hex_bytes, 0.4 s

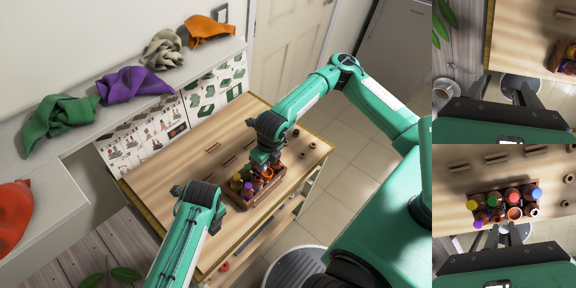R 140 786 517, 1 100 1, 73 -1 68, 23. L -47 769 288, 0 100 0, 73 0 68, 80. Base. Camera 953, -2 79 62, 100 3 0

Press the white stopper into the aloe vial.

8127568E4800800800E328018077FE80080080045A800800800
